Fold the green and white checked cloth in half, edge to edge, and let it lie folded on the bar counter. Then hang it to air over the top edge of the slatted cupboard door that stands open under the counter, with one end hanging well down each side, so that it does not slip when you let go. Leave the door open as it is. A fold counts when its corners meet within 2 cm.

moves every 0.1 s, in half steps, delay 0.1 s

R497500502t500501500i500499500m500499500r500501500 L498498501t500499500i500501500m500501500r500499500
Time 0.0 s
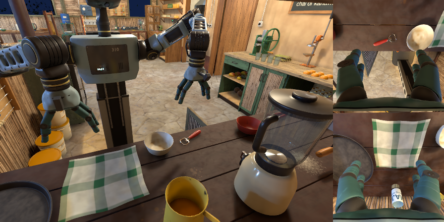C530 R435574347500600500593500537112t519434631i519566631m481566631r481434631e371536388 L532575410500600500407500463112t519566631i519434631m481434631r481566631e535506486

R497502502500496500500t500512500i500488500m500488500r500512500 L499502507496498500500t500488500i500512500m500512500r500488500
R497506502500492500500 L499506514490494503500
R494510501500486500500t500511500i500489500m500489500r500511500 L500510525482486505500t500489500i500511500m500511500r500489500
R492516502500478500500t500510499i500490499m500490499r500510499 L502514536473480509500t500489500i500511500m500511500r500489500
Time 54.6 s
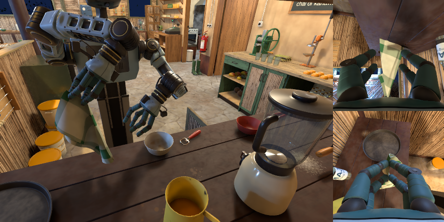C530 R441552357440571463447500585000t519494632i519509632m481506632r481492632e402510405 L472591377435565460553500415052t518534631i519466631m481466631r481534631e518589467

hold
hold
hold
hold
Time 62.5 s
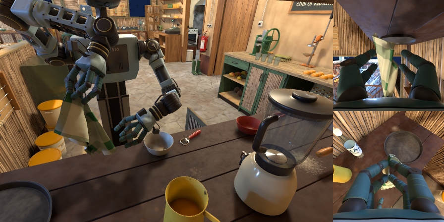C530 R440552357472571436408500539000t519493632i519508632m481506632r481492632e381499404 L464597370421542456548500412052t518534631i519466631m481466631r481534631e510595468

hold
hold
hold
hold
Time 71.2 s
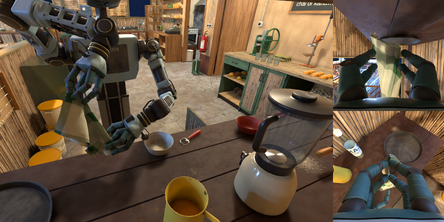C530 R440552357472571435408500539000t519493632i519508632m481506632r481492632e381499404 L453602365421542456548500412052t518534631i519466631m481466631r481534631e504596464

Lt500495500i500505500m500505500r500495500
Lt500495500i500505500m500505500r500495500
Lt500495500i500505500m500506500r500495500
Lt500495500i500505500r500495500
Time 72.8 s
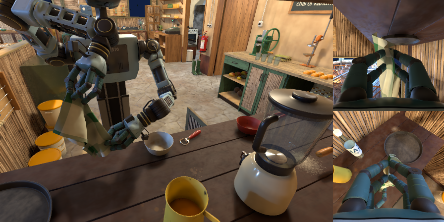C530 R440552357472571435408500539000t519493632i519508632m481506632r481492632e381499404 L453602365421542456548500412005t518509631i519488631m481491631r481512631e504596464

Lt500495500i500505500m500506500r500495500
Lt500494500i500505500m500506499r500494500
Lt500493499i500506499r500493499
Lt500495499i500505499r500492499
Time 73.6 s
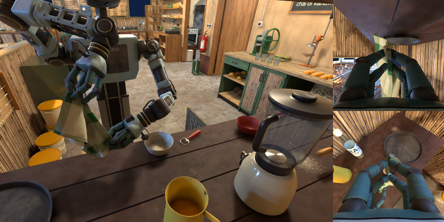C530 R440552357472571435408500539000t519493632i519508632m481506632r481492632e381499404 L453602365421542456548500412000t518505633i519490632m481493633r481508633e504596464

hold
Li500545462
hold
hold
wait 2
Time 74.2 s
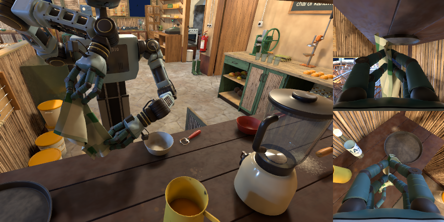C530 R440552357472571435408500539000t519493632i519508632m481506632r481492632e381499404 L453602365421542456548500412000t519505632i519491632m481494633r481508633e504596464

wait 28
R491502496502504495500 L503496501502500492500
R481508490506508490500 L508494498505500484500
R468514479510516481500 L514490497506500474500
R458522471512520477500 L519488494508500466500
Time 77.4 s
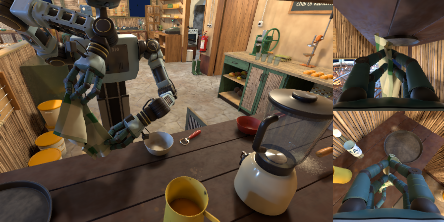C530 R439553356473573437409502542000t519493632i519508632m481506632r481492632e378500403 L454601365423547457548499412000t519505632i519491632m481494633r481508633e506594462

R456528467514524472500 L521486493511500459500
R455534468516526471500 L523484492512498456500e511456459
R457540469516526471500 L525486491512498456500
R460546470516526471500 L526488492511500455500
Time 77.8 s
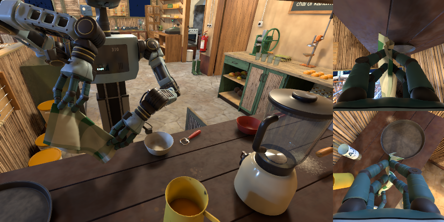C530 R432558351477582447417512555000t519493632i519508632m481506632r481492632e370504399 L458600363436566460547493412000t519505632i519491632m481494633r481508633e509587456

R464552472514526472500 L526490492511500455500
R467558475514528472500 L524492493511500455500
R471564477516528471500 L524496493511500455500
R476570477516526471500 L524498493512500456500
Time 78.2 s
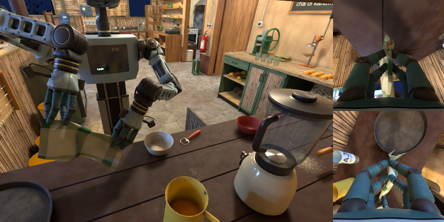C530 R427566346483588456428519566000t519493632i519508632m481506632r481492632e364508397 L462599362453580464545487412000t519505632i519491632m481494633r481508633e509581451

R481576479516526471500 L525500491512500456500
R485580481516526471500e477542483 L523502492511500455500
R489584485514526472500 L524504493511498455500
R493586488514526472500 L524504493509498456500
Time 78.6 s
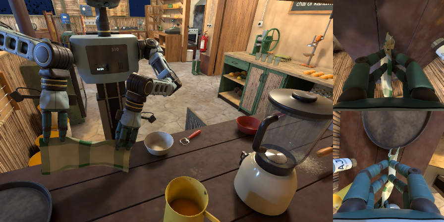C530 R423579343492594466443523579000t519493632i519508632m481506632r481492632e359515394 L467600360475592470541482411000t519505632i519491632m481494633r481508633e507573445

R499588489514524472500 L524506493510498457500
R501586490515524473500 L522506494510500460500
R502568492511518478500 L519506496507500468500
R501546497507512484500 L512502498505500476500
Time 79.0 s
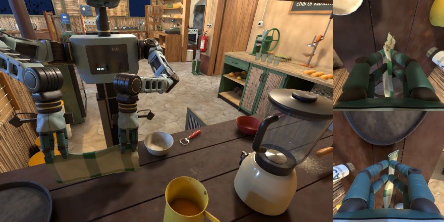C530 R423594340503597475459524588000t519494632i519508632m481506632r481492632e356523391 L471601359499597475536478410000t519505632i519491632m481494633r481508633e503566440

R501524502
L504498503
hold
R501498502500502500500
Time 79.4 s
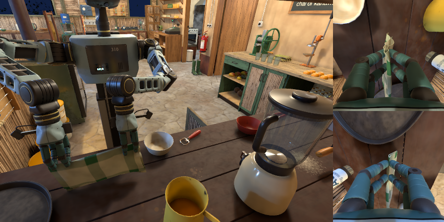C530 R423600339509597478465524591000t519494632i519508632m481506632r481492632e355527391 L473602358509597478534476409000t519505632i519491632m481494633r481508633e501564438

R501498502
hold
hold
hold
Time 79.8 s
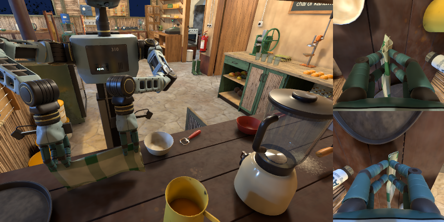C530 R423600339509597478466524591000t519494632i519508632m481506632r481492632e355527391 L473602358509597478534476409000t519505632i519491632m481494633r481508633e501564438

hold
R505498504 L503500505
hold
hold
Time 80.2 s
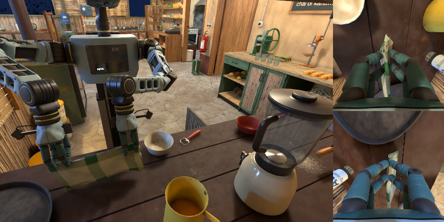C530 R423600339509597478466524591000t519494632i519508632m481506632r481492632e355527391 L473602358509597477534476409000t519505632i519491632m481494633r481508633e501564438

hold
L502498503
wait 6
R494490517503498501500 L495496519503500501500
R486482536504498503500 L485492538505498502500
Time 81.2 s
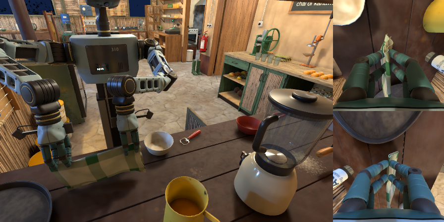C530 R424600340508597478466524591000t519494632i519509632m481506632r481492632e355527391 L473602358509597478534476409000t519505632i519491632m481494633r481508633e501564439

R475474562508496502500 L472490564509496504500
R466474583512496505500e457480517 L463490585510496506500e528514517
R459482599515496506500e452484520 L458494601513498507500e540504519
R455494608516498507500e450488521 L456502610515498506500e548490519
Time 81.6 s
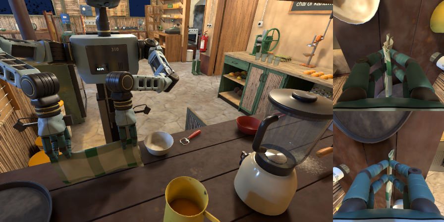C530 R419596350507598482464519591000t519494632i519509632m481506632r481492632e347524394 L469600369507598482536480409000t519505632i519491632m481494633r481508633e506567441

R454504611516500507500 L456508614517500506500e549478518
R455508612516500507500 L455512615517500506500e548468516
R454508613518500508500 L455512615518500508500e542464513
R454510613518500508500 L455514615520500507500e534468511
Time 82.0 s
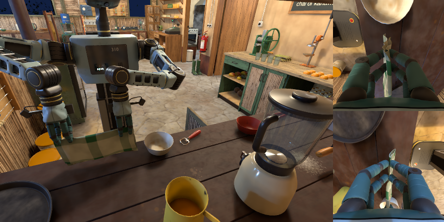C530 R413596366505599489463512592000t519494632i519509632m481506632r481492632e340523397 L462601385505599488537487408000t519505632i519491632m481494633r481508633e513564444

R457518607518500508500 L457520611521500509500e524480510
R462530592521500509500 L462530599524500510500e515500510
R475546562525500511500 L475546569526500510500
R490560526527500512500 L489560534529500511500
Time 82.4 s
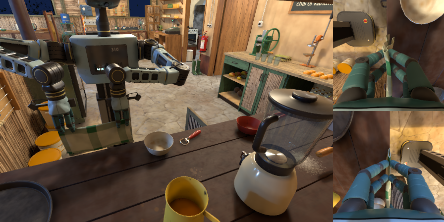C530 R405600385500600500463500593000t519494632i519509632m481506632r481492632e333525400 L454606405500600500537500407000t519505632i519491632m481494633r481508633e518561446

R508562486527500512500 L505558497527500512500
R520554459525500511500 L516550471525500511500
R528546443521500509500 L520540454522500511500
R529540438520500507500 L523534448521500509500
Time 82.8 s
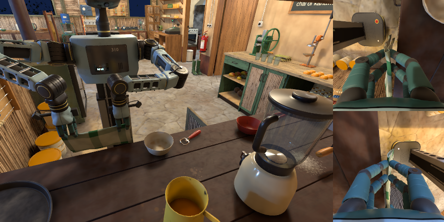C530 R406610383493598516464483591000t519494632i519509632m481506632r481492632e343529394 L455615404494599516537517409000t519505632i519491632m481494633r481508633e515565446

R527540439517500506500 L523530448518500508500
R526540440517500506500 L523528448516500507500
R527540441517500506500 L521528452516500507500
R525540442516500507500 L520528454516500507500
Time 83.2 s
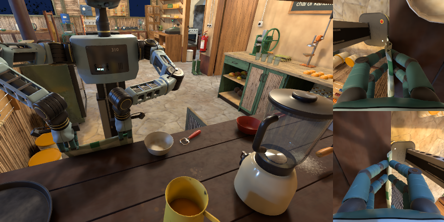C530 R410616373490596526464472589000t519494632i519509632m481506632r481492632e352533390 L458620396490596527536528411000t519505632i519491632m481494633r481508633e510566443

R524542445516500507500 L521528456516500507500
R523540448513500507500 L519528457515500506500
R523536455512500505500 L518524462512500505500
R518528462 L516518468
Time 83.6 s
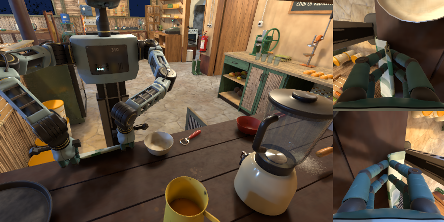C530 R414623364486592537466461585000t519494632i519509632m481506632r481492632e366542387 L461625388486592537534539415000t519505632i519491632m481494633r481508633e500565438

R514520472 L512512477
R508510482 L510506485
R505504493
hold
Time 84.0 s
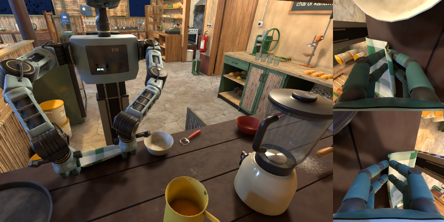C530 R416628357485590540466457584000t519494632i519509632m481506632r481492632e376548388 L463628383484590540534543416000t519505632i519491632m481494633r481508633e489563435

L501498502
hold
hold
hold
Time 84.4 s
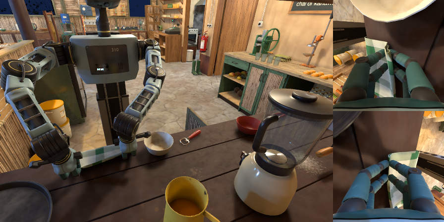C530 R417628357485591539466458584000t519494632i519509632m481506632r481492632e376548388 L463628383485591539534542416000t519505632i519491632m481494633r481508633e489563435

hold
R501500502 L503502498
R502502499 L505504493
hold
L502500499500500500500
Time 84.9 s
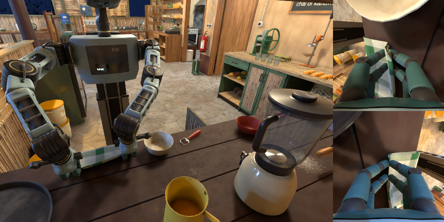C530 R417628357485591539466458584000t519494632i519509632m481506632r481492632e377548388 L464628381485591539534542416000t519505632i519491632m481494633r481508633e486562434

hold
hold
hold
hold
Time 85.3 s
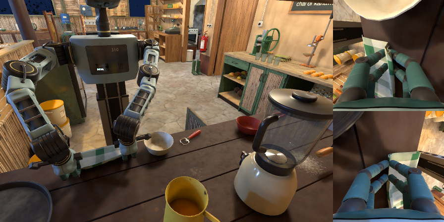C530 R417628357485591539466458584000t519494632i519509632m481506632r481492632e377549388 L464629381485591539534542416000t519505632i519491632m481494633r481508633e482561434

hold
Rt500529480i500459467m500461467r500540466 Lt500471480i500541467m500542464r500459466
Rt500511492i500478486m500481486r500521485 Lt500490491i500522485m500522484r500478484
Rt500489499i500506498m500509498r500493497 Lt500512498i500495497m500492496r500507496
Rt500481500i500517500m500520500r500482499 Lt500520499i500484499m500480498r500517498
Rt500479500i500521500m500522500r500479500 Lt500522501i500480500m500477499r500520500
Rt500486500i500516501m500517501r500484501 Lt500514501i500484501m500482501r500516501
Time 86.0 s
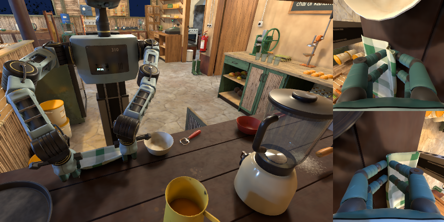C530 R417628357485591539466458584009t519486631i519512630m481512630r481488630e377549388 L464629381485591539534542416009t519514630i519488630m481489630r481512630e482561434

Rt500496500i500507500m500507500r500494500 Lt500505500i500493500m500493500r500507500
Ri500501500m500501500 Lr500501500
Li500501500m500501500r500499500
Lt500495499i500509498m500509498r500492498
Lt500490498i500516496m500516496r500484496
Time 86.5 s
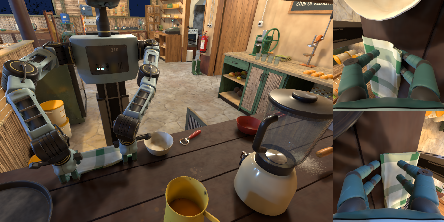C530 R417628357485591539466458584037t519474631i519527631m481527631r481473631e377549388 L464629381485591539534542416037t519526630i519473631m481473631r481526630e482561434

Lt500487496i500519494m500519494r500481494
R500492500497500499500 L504492503497500499500t500492498i500511497m500511497r500489497
R503482494495500498500 L506482494489500497500t500497500i500503500m500503500r500497500
R508474489491500496500 L509472488483500494500t500501502i500497503m500497503r500503503
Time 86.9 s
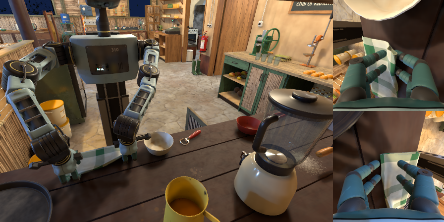C530 R417628356485591538466459585036t519474631i519526631m481527631r481473631e377548388 L464628380485591539534541416008t519514627i519490626m481490626r481509626e484561434

R508468486488500495500 L511466487479500491500t500512504i500484505m500484505r500517505
R508472489488500495500 L509470488482500492500t500511503i500485504
L506480494m500488502
hold
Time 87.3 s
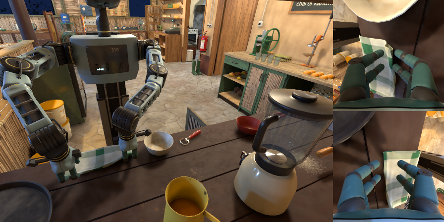C530 R418624354487594533465465587036t519474631i519526631m481527631r481473631e375545387 L465624377489595528535530412030t519524631i519478631m481478631r481522631e493560435

R500496500 L501496502498500501500
hold
hold
hold
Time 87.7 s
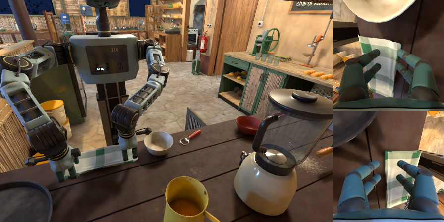C530 R418623353487594532465466587036t519474631i519526631m481527631r481473631e375544387 L466623377489596527536529411035t519525631i519475631m481474631r481526631e493560435

R500488504e507488501 L500490504e495490498
R500472504e507472501 L500474504e495476498
R500454504e505458502 L500454504e497460499
R499444503e504452500 L500442504e497452499
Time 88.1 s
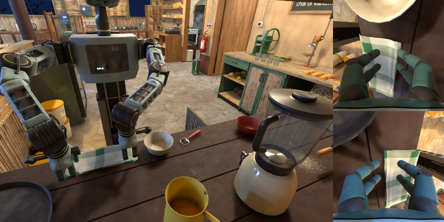C530 R418619353487594532465466587036t519474631i519526631m481527631r481473631e375540387 L465620377489596527535529411035t519525631i519475631m481474631r481526631e494557435

R499446503e504454500 L501444506e497450499
R499446503e504454500 L501446506e495448498
R500444504e505450502 L500446504e495446498
R500448504e505454502 L500450504e493450499
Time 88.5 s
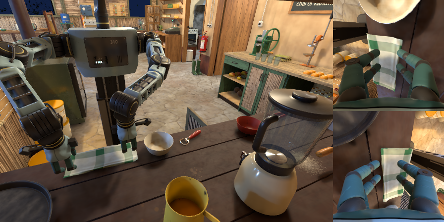C530 R418610353488594532465466587036t519474631i519526631m481527631r481473631e375532387 L465610377489596527535529411035t519525631i519475631m481474631r481526631e494548435

R500462504e510462501 L500462504e488454500
Le490472499
R499492503
hold
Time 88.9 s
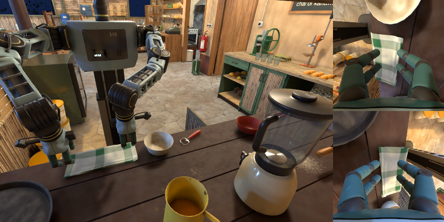C530 R418606353487594532465465587036t519474631i519526631m481527631r481473631e375527387 L465606377489596527536529411035t519525631i519475631m481474631r481526631e494543435

hold
hold
hold
hold
Re496524500 Le493500499
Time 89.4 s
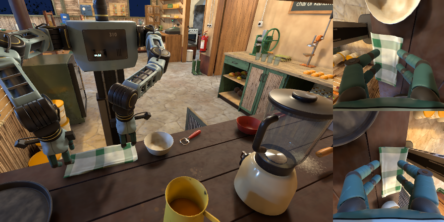C530 R418606353487594532465465587036t519474631i519526631m481527631r481473631e375526387 L465606377489596527535529411035t519525631i519475631m481474631r481526631e494543435

Re489542501
Re486556503
Re490558506
Re493558508
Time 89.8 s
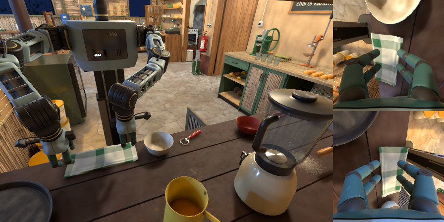C530 R418605353487594532465465587036t519474631i519526631m481527631r481473631e372534388 L465606377489596527535529411035t519525631i519475631m481474631r481526631e493543435

Re499558510
Re502558512
Re508556514
Re513552515
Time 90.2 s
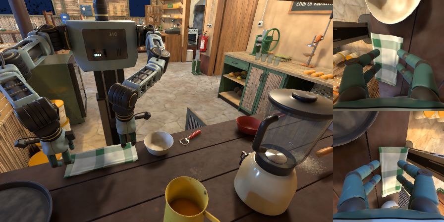C530 R418605353488594532465465587036t519474631i519526631m481527631r481474631e371541389 L465606377489596527535529411035t519525631i519475631m481474631r481526631e493543435

hold
hold
hold
hold
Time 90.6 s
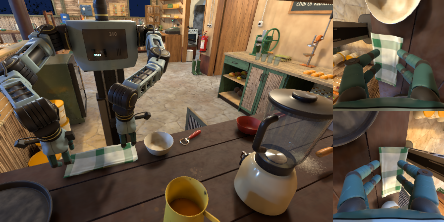C530 R418606353488594532465465587036t519474631i519526631m481527631r481474631e372547391 L465606377489596527535529411035t519525631i519475631m481474631r481526631e493543435

hold
R500500512493500492500 L499500510494500497500
R497504520487500485500 L497502520485500494500
R495506532481500474500 L494506531476500490500
R493508541477502467500e396532524 L490508540471500489500
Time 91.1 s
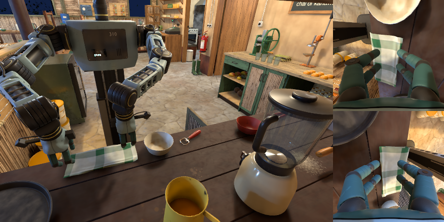C530 R418606354492596528464471589036t519474631i519526631m481527631r481474631e363550392 L465606378491597523536524410035t519525631i519475631m481474631r481526631e500544437

R492510546475502464500 L488510544468500488500
R491510549474502462500 L487512546468498488500
R491512549471502461500 L489512545467498486500
R491514549471502461500 L489514545465500487500
